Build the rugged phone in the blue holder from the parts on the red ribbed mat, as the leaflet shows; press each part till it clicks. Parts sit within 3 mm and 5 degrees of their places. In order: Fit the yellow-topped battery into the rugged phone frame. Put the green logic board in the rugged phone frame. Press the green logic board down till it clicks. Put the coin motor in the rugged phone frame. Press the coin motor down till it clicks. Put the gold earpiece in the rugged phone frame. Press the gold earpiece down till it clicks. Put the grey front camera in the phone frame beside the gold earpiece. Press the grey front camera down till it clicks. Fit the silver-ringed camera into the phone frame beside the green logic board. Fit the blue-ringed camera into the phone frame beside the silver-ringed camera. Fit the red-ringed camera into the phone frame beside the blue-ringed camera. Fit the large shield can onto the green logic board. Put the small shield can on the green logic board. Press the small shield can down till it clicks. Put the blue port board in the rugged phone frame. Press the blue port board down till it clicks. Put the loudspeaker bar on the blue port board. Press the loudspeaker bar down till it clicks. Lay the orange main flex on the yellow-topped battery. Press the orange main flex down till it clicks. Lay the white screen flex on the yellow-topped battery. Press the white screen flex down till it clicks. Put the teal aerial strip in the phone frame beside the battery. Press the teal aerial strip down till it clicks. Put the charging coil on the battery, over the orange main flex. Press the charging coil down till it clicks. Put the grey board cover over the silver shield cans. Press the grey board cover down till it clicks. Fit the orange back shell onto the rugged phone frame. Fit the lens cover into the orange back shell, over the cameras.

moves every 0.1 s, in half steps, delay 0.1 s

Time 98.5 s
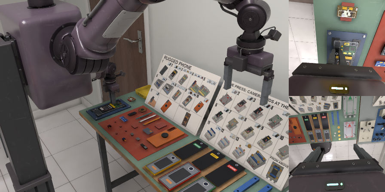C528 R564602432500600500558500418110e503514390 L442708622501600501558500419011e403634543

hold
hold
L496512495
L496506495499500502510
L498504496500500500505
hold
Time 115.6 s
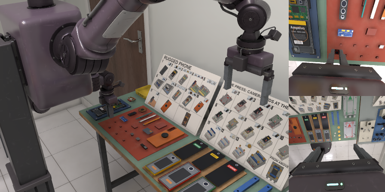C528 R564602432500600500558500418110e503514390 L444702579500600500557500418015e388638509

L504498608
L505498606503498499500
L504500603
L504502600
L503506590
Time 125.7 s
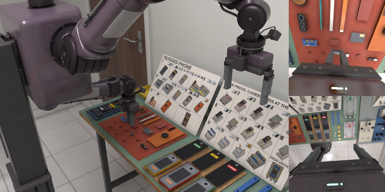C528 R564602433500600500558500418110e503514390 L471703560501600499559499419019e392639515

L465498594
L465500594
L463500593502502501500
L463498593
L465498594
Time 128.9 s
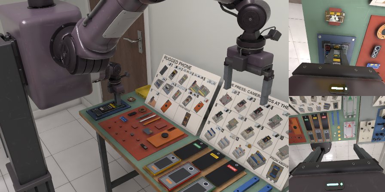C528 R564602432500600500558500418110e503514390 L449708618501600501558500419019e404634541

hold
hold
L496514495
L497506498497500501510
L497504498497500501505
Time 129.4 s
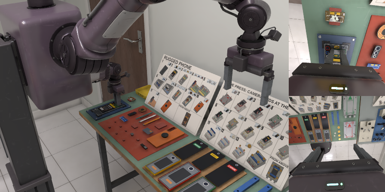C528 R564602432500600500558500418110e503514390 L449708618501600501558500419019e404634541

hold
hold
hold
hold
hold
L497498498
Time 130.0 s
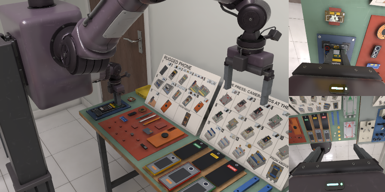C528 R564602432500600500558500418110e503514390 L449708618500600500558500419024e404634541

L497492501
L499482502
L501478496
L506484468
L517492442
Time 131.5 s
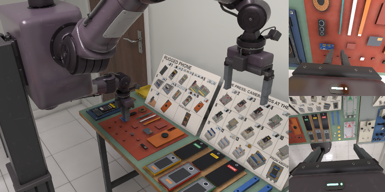C528 R564602432500600500558500418110e503514390 L464704571500600501558501418024e391639516

L525500411
L521500423
L516500446
L508500469
L502500487498502499500
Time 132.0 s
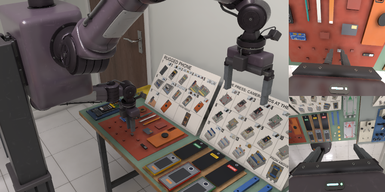C528 R564602432500600500558500418110e503514390 L472704547500600501558500418024e387638515

hold
hold
hold
hold
L497508501500498500500
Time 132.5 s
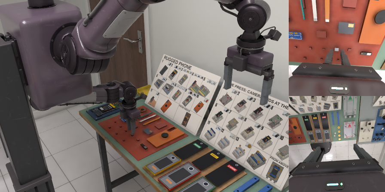C528 R564602432500600500558500418110e503514390 L473704544501600500557500418024e387638515

L499516502499494502500
L499516502
L497514501
L498512499
L498508499
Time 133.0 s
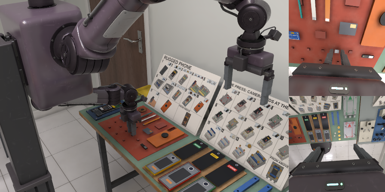C528 R564602432500600500558500418110e503514390 L473708544500600500559500420024e388638515

L497502501
hold
L497498501501500498484
hold
L497500501500500500500
hold
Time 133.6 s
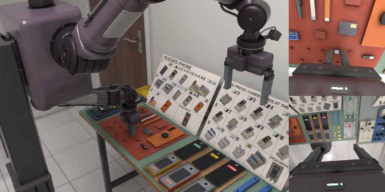C528 R564602432500600500558500418110e503514390 L473709544500600500559500419021e388638515

hold
hold
L498498499
L498490499
L497480505
L491472521
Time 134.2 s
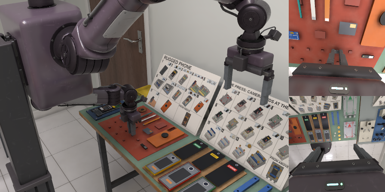C528 R564602432500600500558500418110e503514390 L473708544500600500559500419014e388638515

L485470541
L478480567
L473492590
L471498600
L469500602
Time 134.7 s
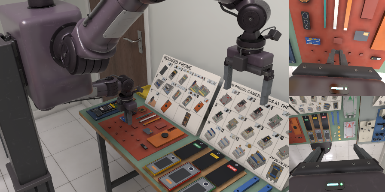C528 R564602432500600500558500418110e503514390 L468703561500600500559500419014e390638515

L469500602
L468498601
L468498601
L468500601
L469502599500502500500
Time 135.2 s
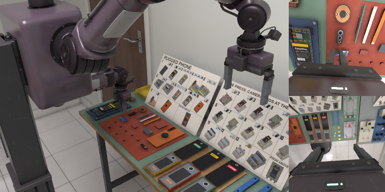C528 R564602432500600500558500418110e503514390 L460703586500600500559500419014e398638522

L471504596
L473508585
L479508570
L485506545
L491504525
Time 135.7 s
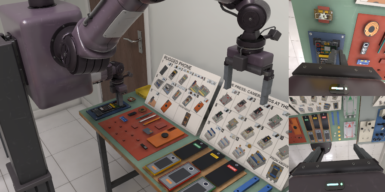C528 R564602433500600500558500418110e503514390 L453705612500600499558499419014e404636536

hold
hold
L498498499
hold
hold
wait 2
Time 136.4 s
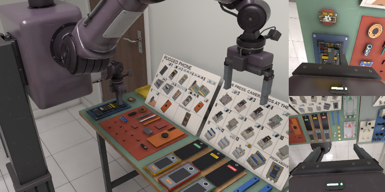C528 R564602433500600500558500418110e503514390 L452705614500600500558500419014e405635538

hold
L497504501
L496508499503500499500
L497508501
L498506499500500500510
L498504499500500500505
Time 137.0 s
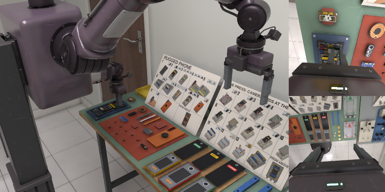C528 R564602433500600500558500418110e503514390 L452707614500600501558501419014e404635538

hold
hold
hold
L498494499
L498490499
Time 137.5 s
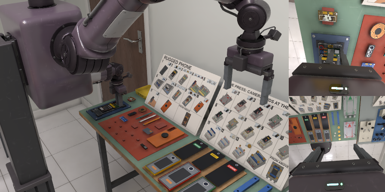C528 R564602433500600500558500418110e503514390 L452707614500600501558501419019e404635539

hold
L499498497
L499500497498500499481
hold
L499498502500500500500
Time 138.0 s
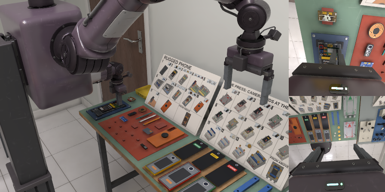C528 R564602433500600500558500418110e503514390 L452707614500600500558500419000e404635538

hold
hold
L498504499
L497510498
L497512498
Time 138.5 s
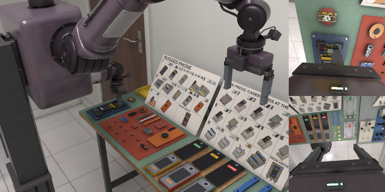C528 R564602433500600500558500418110e503514390 L452707614500600500558500419000e405635538

L495512497
L496518495
L494522494
L493522496
hold
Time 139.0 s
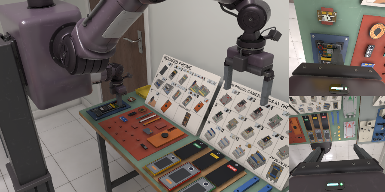C528 R564602432500600500558500418110e503514390 L452708614500600501559501419000e404635539

hold
L495508497
L497494498
L499484494
L501478484500500500540
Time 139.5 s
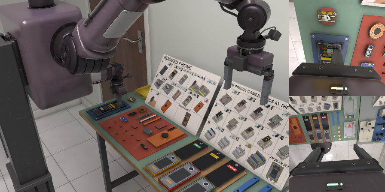C528 R564602433500600500558500418110e503514390 L452707614500600500559500419000e404635538

L506486451500500500540
L514494421500500500540
L520498403500498500540
L519500400500498500540
L517502408500500500536
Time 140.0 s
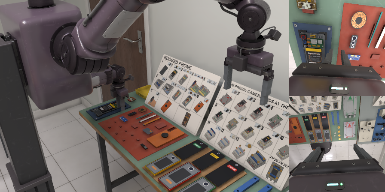C528 R564602432500600500558500418110e503514390 L456704598500600500559500419026e400638527

L515502422
L509500446
L504500469
hold
hold
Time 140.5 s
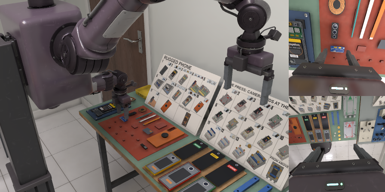C528 R564602432500600500558500418110e503514390 L460705579500600501559501419062e393639518

hold
hold
hold
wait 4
L497508501
L498518499498502499500
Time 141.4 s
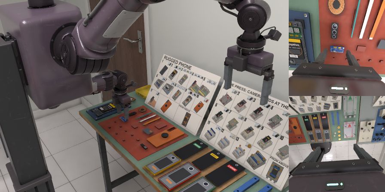C528 R564602432500600500558500418110e503514390 L460705580500600500559501419062e394639518

L500518500
L499514502
L497510501
L496508499
hold
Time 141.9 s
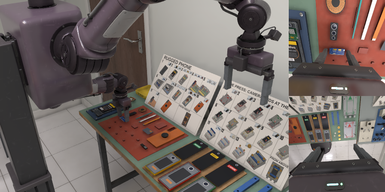C528 R564602433500600500558500418110e503514390 L460709580500600500558500419062e395639519

hold
L499500502500500500480
hold
hold
hold
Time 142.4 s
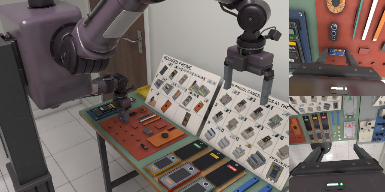C528 R564602432500600500558500418110e503514390 L460710580500600500558500419052e395639519

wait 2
L498498499
L498490499
L496482499
L487474506
L475472512
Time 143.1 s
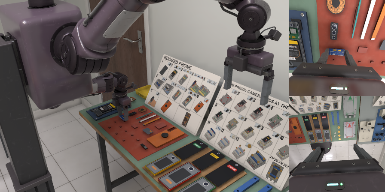C528 R564602432500600500558500418110e503514390 L459707580500600500558500419051e394639518

L450480525
L427490539
L416498545
L416500545
L419504543
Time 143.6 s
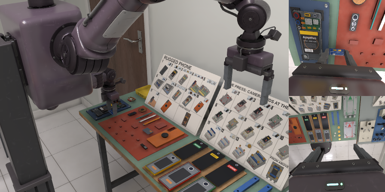C528 R564602432500600500558500418110e503514390 L443703589500600499558499419051e392639515

L426508540
L435510534
L446508527
L465506518
L481504511
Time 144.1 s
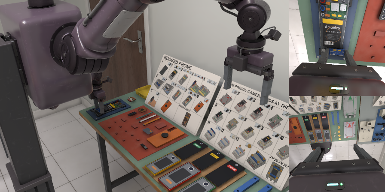C528 R564602433500600500558500418110e503514390 L425706598500600500558500419051e392639515

hold
hold
hold
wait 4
L497504501501498498500
L497508501
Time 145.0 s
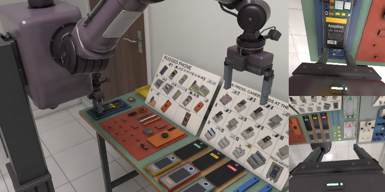C528 R564602433500600500558500418110e503514390 L424706599500600500558500419051e392639515

L498508499
L498506499500500500510
L497504501500500500505
hold
hold
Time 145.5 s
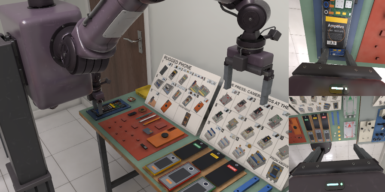C528 R564602433500600500558500418110e503514390 L424708599500600500559500419051e392639515

hold
L498496499
L498494499
hold
hold
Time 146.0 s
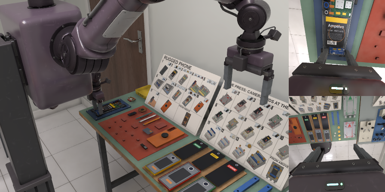C528 R564602433500600500558500418110e503514390 L424707599500600500559500419056e392639515

L497500501500500500460
L497500501500500500460
L497500501500500500460
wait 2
L498498499500500500460
L498498499500500500470
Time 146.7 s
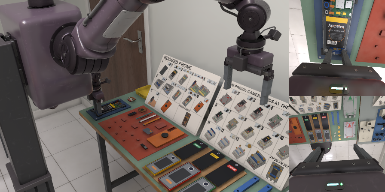C528 R564602433500600500558500418110e503514390 L424707599500600500559500419030e392639515

hold
hold
hold
hold
hold
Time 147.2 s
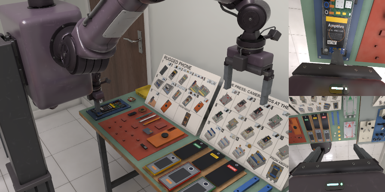C528 R564602433500600500558500418110e503514390 L424707599500600500559500419000e392639515

hold
L497506501
L498512499
L498512499
L497512498
L496518495
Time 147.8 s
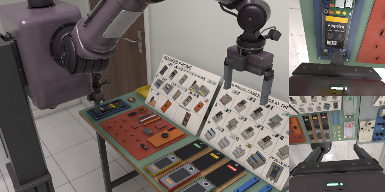C528 R564602432500600500558500418110e503514390 L424709599500600500559500419000e391638516

L496522495
L496522495
hold
hold
L497508498
L499494502
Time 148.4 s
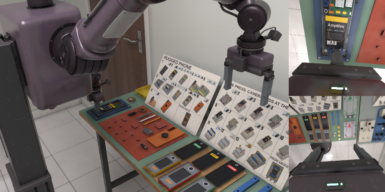C528 R564602432500600500558500418110e504514390 L424709598500600501559501419000e391638516

L499484502
L501476496500500500540
L514480475500500500540
L532486454500500500540
L549494436500500500540
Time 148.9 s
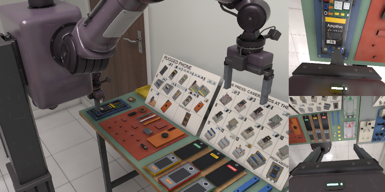C528 R564602433500600500558500418110e503514390 L425705597500600500559500419000e392639514

L561498425500500500540
L562500419500500500528
L562500419
L562500419
L562500419498498499500
